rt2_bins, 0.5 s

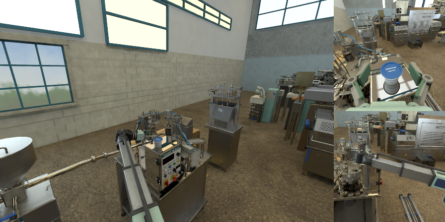R 761 -494 1292, -26 -95 -18, -96 26 1, 92. Base. Camera 21 104 1752, 68 -68 -29, -71 -71 0

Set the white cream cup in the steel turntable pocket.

0 121 113 115 108 132 121 11 128 128 128
